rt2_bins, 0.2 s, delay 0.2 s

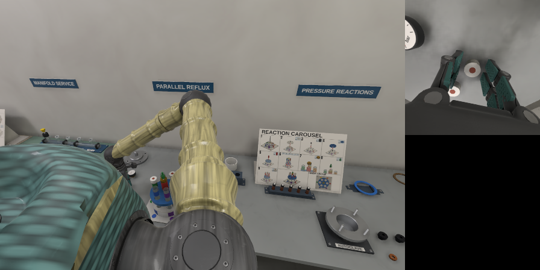R 640 221 21, 0 0 -100, -94 -35 0, 48. Base. Camera -48 -234 789, 84 4 -54, 3 -100 -4

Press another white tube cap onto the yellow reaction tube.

0 128 128 128 128 128 128 222 128 128 128
